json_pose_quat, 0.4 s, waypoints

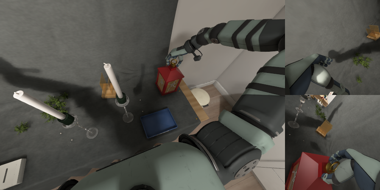R 508 -357 237, -1 0 -100, 65 76 -1, 39, tips 13 13 104, 20 65 105, 5 65 105, -8 34 54. L 418 552 520, 0 0 -100, -98 19 0, 81, tips 13 10 103, 18 -89 104, 3 -90 105, -11 -90 102. Base. Head -20 59. Camera 117 -23 687, 48 -18 -86, -34 -94 0
{"right": {"position": [0.508, -0.357, 0.237], "rotation": [0.006, -0.345, -0.939, 0.004], "gripper": 0.039, "thumb": [0.013, 0.013, 0.104], "index": [0.020, 0.065, 0.105], "middle": [0.005, 0.065, 0.105], "ring": [-0.008, 0.034, 0.054]}, "left": {"position": [0.418, 0.552, 0.520], "rotation": [0.001, 0.635, -0.772, -0.001], "gripper": 0.081, "thumb": [0.013, 0.010, 0.103], "index": [0.018, -0.089, 0.104], "middle": [0.003, -0.090, 0.105], "ring": [-0.011, -0.090, 0.102]}, "base": [0.000, 0.000, 0.000], "head": [-0.348, 1.030]}

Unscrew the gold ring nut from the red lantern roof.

{"right": {"position": [0.508, -0.358, 0.236], "rotation": [0.002, -0.722, -0.692, 0.005], "thumb": [0.013, 0.014, 0.104], "middle": [0.006, 0.065, 0.105], "ring": [-0.008, 0.034, 0.055]}, "left": {"rotation": [0.001, 0.635, -0.772, 0.000]}}
